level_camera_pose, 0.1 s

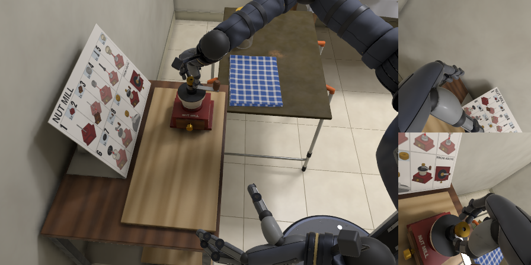R -31 712 749, 1 100 1, -54 0 84, 36, tips 15 22 124, 24 72 125, 6 73 126, -10 41 64, -22 39 58. L 47 538 233, -60 9 80, 75 -29 59, 96, tips 15 12 123, 21 -106 124, 4 -106 125, -13 -107 122, -28 -104 102. Base. Camera 900, -1 80 61, 100 1 0
R492678437501600501446500584036t500500500i500500500m500500500r500500500l500500500 L512634308440509580575471559096t500500500i500500500m500500500r500500500l500500500 B500500500

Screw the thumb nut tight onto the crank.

R492678437501600500414500551036r500500502l500500502
